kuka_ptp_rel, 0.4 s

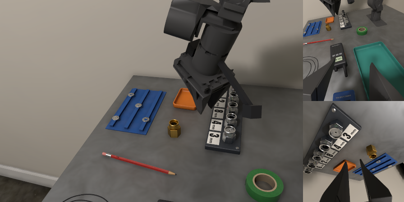R joints 4 -12 124 50 106 40, 319 -303 84, 31 -26 -92, 63 78 -1, 28. L joints 13 11 130 31 24 79, 289 70 107, -15 -90 -41, -91 29 -30, 75. Camera 264 156 427, 30 -76 -57, -95 -30 -9

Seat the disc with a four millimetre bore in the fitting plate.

R: PTP_REL {A1 -5.24, A2 19.78, A3 -19.39, A4 1.18, A5 2.04, A6 7.29}
